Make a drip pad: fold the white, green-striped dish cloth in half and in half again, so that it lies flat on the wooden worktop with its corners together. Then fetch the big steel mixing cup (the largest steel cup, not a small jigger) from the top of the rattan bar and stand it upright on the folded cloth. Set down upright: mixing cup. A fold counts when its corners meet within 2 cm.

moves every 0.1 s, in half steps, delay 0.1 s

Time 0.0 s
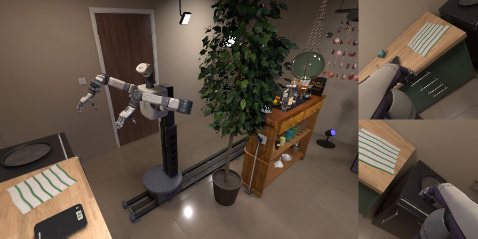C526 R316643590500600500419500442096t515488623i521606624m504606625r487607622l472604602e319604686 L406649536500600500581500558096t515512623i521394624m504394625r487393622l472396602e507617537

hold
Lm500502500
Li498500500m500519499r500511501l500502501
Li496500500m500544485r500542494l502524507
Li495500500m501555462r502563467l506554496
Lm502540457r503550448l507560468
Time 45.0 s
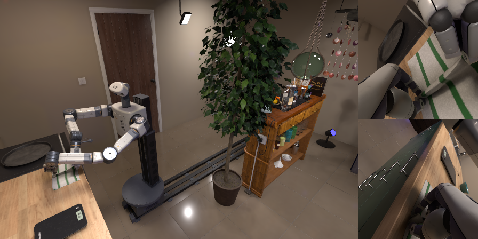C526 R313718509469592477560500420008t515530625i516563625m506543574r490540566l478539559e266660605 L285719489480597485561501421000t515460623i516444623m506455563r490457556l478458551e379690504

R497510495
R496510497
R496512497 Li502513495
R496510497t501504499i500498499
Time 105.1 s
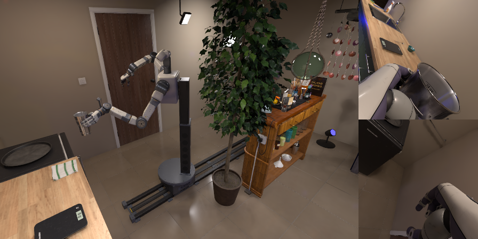C526 R351636743491596528404500471020t515522624i515572626m506543574r490541565l479539559e425574805 L309656573412520458457501590088t514506624i520401626m504406626r487406622l472407608e413687619

B550545535
B551544534
B548540533
B545535530
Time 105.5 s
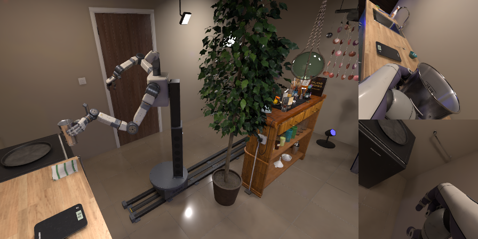C526 R323636712488596527408500461020t515522624i515572626m506543574r490541565l479539559e390574781 L300656538416520449448501585088t514506624i520401626m504406626r487406622l472407608e398687595

B540529526
B534524521
B525517516
B516511511
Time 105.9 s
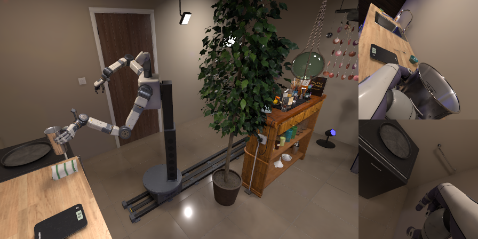C526 R302637686486596526411500454020t515522624i515572626m506543574r490541565l479539559e365574762 L293657511421521442441501581088t514506624i520401626m504406626r487406622l472407608e387687577

hold
hold
hold
hold
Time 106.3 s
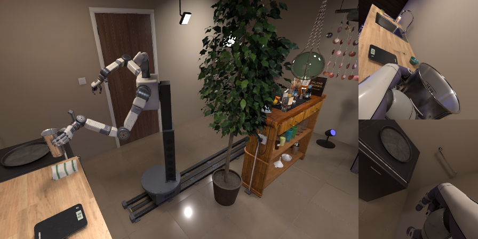C526 R299636682486596526412500452020t515522624i515572626m506543574r490541565l479539559e359574757 L293656507422520441440501580088t514506624i520401626m504406626r487406622l472407608e385687573

hold
L496504495500500500500
Lr501505500
hold
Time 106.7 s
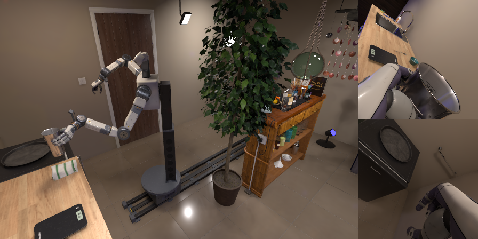C526 R299637682486596526412500452020t515522624i515572626m506543574r490541565l479539559e359574758 L292656507422520441440501580088t514506624i520401626m504406626r487406622l472407608e385687573

hold
hold
hold
L501520497
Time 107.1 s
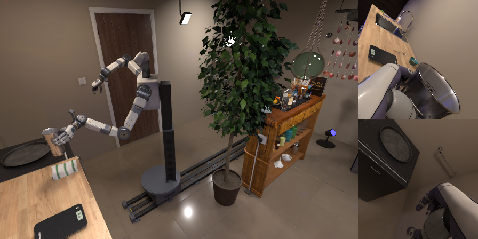C526 R300636683486596526412500452020t515522624i515572626m506543574r490541565l479539559e359574758 L293656507422520441440501580088t514506624i520401626m504406626r487406622l472407608e385687573

L502540495
L505564496
L506576495499500503500
L505588496
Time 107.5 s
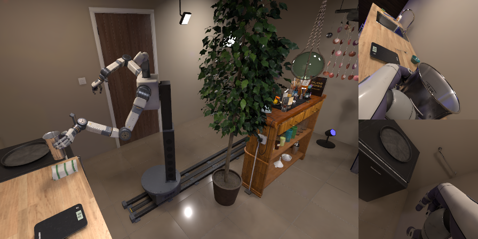C526 R299636682486596526412500452020t515522624i515572626m506543574r490541565l479539559e359574758 L293665506422520441440501580088t514506624i520401626m504406626r487406622l472407608e388688573

L503590496e527514500
L501582497
L502572499
L502554499
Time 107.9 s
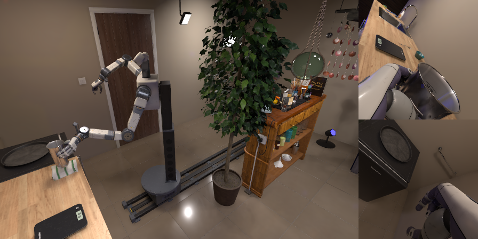C526 R299636682486596526412500452020t515522624i515572626m506543574r490541565l479539559e359574758 L294680506422519441440500580088t514506624i520401626m504406626r487406622l472407608e393691574

L501542502
L500522500
hold
L500500500
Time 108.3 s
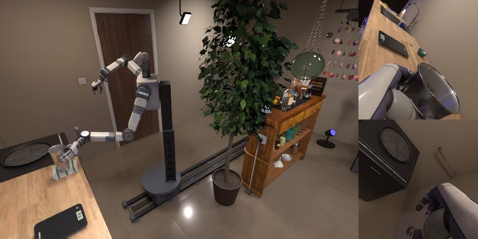C526 R299636682486596526412500452020t515522624i515572626m506543574r490541565l479539559e359574758 L294689505422519441440500580088t514506624i520401626m504406626r487406622l472407608e394692575

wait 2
L501500502
L501504502498500501500
L504508503
L503510501
L500510500
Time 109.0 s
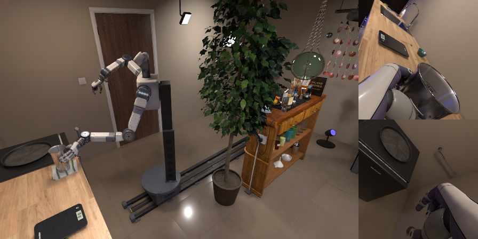C526 R299636682486596526412500452020t515522624i515572626m506543574r490541565l479539559e359574758 L294690506422518441440501580088t514506624i520401626m504406626r487406622l472407608e394692575

L500512500
L500512500
L501514502
L500498500
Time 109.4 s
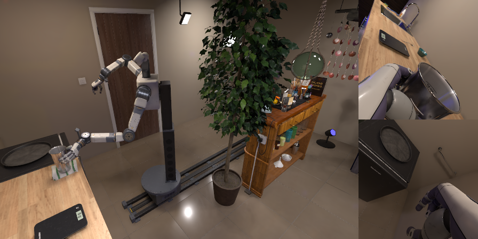C526 R299636682486596526412500452020t515522624i515572626m506543574r490541565l479539559e359574758 L294691506422518441440501580088t515506624i520401626m504406626r487406622l472407608e394692575

hold
hold
hold
hold
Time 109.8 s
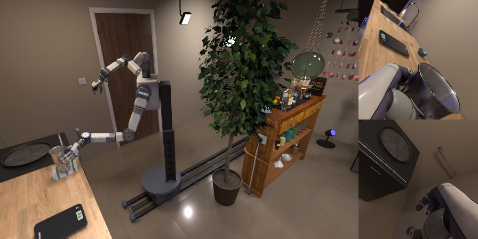C526 R299636682486596526412500452020t515522624i515572626m506543574r490541565l479539559e359574758 L294691505422518441440501580088t515506624i520401626m504406626r487406622l472407608e394692575

hold
Lt500485502i500505501m500507500r500503500l500499500
Lt500499500i500501500m500501500r500501500
Lt500502500i500498500m500498500r500498500l500498499
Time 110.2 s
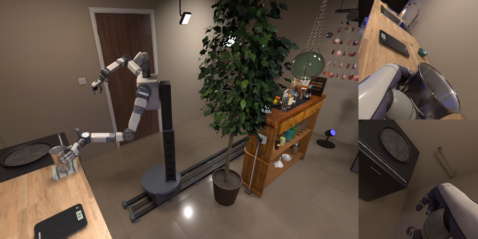C526 R299636682486596526412500452020t515522624i515572626m506543574r490541565l479539559e359574758 L294691506422518441440501580088t515506624i520401626m504406626r487406622l472406608e394692575

Lt500503500i500496499m500496500r500496500l500497499
Lt500506499i500492497m500487499r500490500l500490495
Lt500515493i500483490m500481494r500483495l500484490
Lt498516491i501480487m500484493r500485495
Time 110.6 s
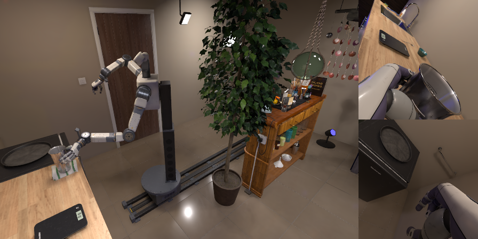C526 R299636682486596526412500452020t515522624i515572626m506543574r490541565l479539559e359574758 L294691506422518441440501580096t515514622i520395625m504396626r487398622l472399604e394692575

Lt500510494i501489492r500488494
Lt501500499i501500500
Lt501497501
Lt501498501
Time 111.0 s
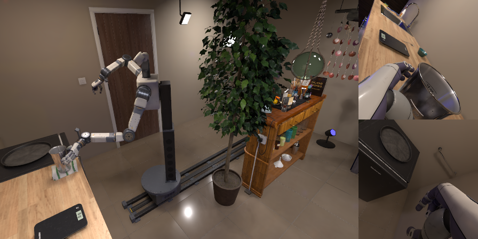C526 R299636682486596526412500452020t515522624i515572626m506543574r490541565l479539559e359574758 L294691506422518441440501580096t515525616i521381616m504384619r487383616l473392599e394692575

Lt501499501l499496497
L508500507t500499500
L522498518
L542494533l499496497
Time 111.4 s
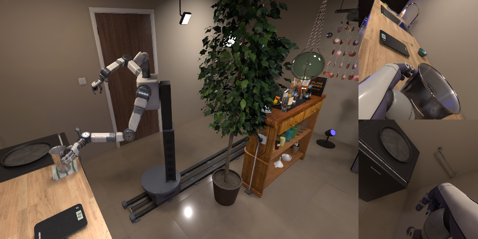C526 R299636682486596526412500452020t515522624i515572626m506543574r490541565l479539559e359574758 L295691506422518441440501580096t515523617i521383618m504384619r487383615l473390598e395693575

L562486546
L575478555
L580468561e576526524
L579460560e577516499
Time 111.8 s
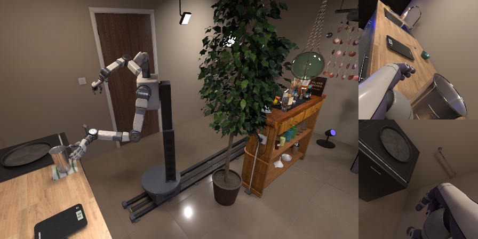C526 R299636682486596526412500452020t515522624i515572626m506543574r490541565l479539559e359574758 L307688515422519441440501580096t515522617i521383618m504384619r487383615l472386596e405697580

L576452557e569508491
L565452549e555506498
L549458538
L532468525
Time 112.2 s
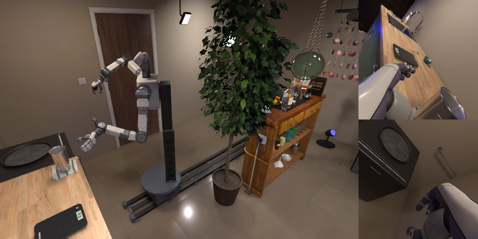C526 R299636682486596526412500452020t515522624i515572626m506543574r490541565l479539559e359574758 L321679526422518441440501580096t515522617i521383618m504384619r487383615l472386595e419700580

L515482513
hold
hold
hold
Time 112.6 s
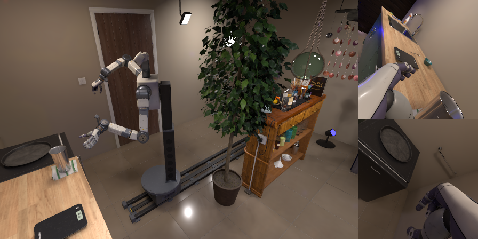C526 R299636683486596526412500452020t515522624i515572626m506543574r490541565l479539559e359574758 L324676528422518441440501580096t515522617i521383618m504384619r487383615l472386595e421701582

hold
hold
hold
hold
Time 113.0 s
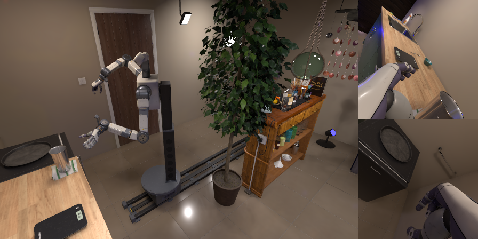C526 R299636682486596526412500452020t515522624i515572626m506543574r490541565l479539559e359574758 L324676528422518441440501580096t515522617i521383618m504384619r487383615l472386595e421701582

hold
hold
hold
hold
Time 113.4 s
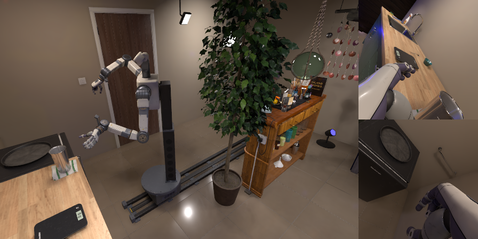C526 R299636682486596526412500452020t515522624i515572626m506543574r490541565l479539559e359574758 L324676528422518441440501580096t515522617i521383618m504384619r487383615l472386595e421701582

done
